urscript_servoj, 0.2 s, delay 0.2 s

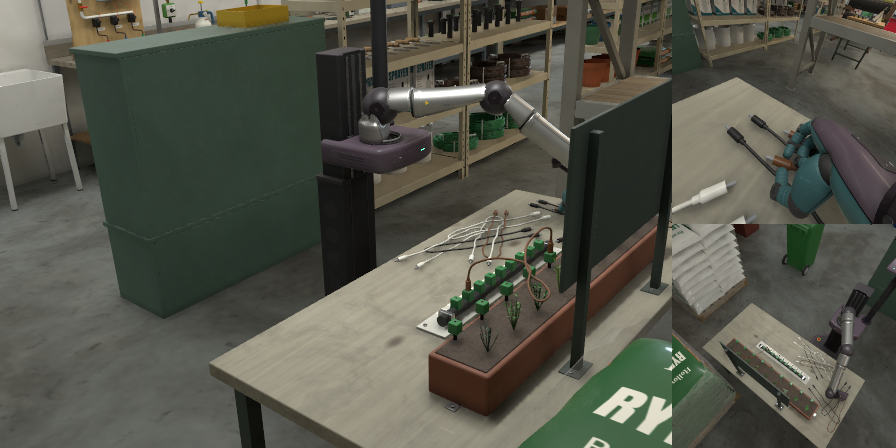R joints -25 85 -11 41 -128 -81 84, 523 315 0, -41 -11 -91, -26 96 0, 6, tips 18 32 106, 18 62 108, 6 43 75, -10 40 66, -22 39 60. Torso joints 739. Base. Camera 1404 -1677 845, -63 68 -38, 75 66 -6
servoj([-0.4440, 1.4854, -0.1985, 0.7168, -2.2340, -1.4200, 1.4720])
rq_move(239)
set_thumb([0.018, 0.032, 0.106])
set_index([0.018, 0.062, 0.108])
set_middle([0.006, 0.043, 0.075])
set_ring([-0.010, 0.040, 0.066])
set_little([-0.022, 0.039, 0.060])
set_torso([0.739])
set_base([0.000, 0.000, 0.0000])

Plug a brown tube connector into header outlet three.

servoj([-0.4433, 1.5019, -0.1991, 0.7001, -2.2322, -1.4191, 1.4744])
rq_move(237)
set_ring([-0.010, 0.040, 0.065])
set_little([-0.021, 0.040, 0.059])
set_base([0.000, 0.000, 0.0002])
